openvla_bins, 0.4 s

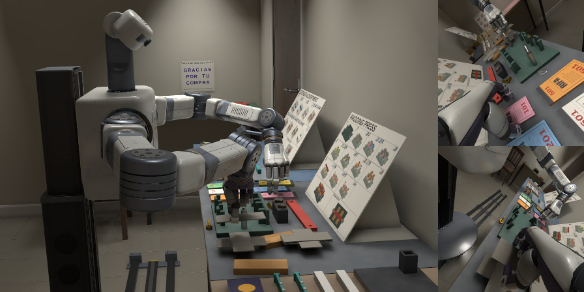R 33 181 1328, 3 98 21, -7 -21 98, 28, tips 17 17 107, 17 77 108, 6 44 67, -10 40 60, -21 39 54. L 166 130 1722, 3 98 21, -2 -21 98, 58, tips 15 -10 124, 24 -83 125, 6 -84 125, -10 -40 66, -21 -39 59. Base. Camera 1328, -3 -98 -21

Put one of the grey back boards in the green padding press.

127 94 187 128 128 128 35 128 128 128 128 128 128 128 129 127 127 129 127 128 129 126 128 128 128 128 128 128 154 128 128 128 128 128 128 128 128 128 128 128 128 128 128 128 128 128 128
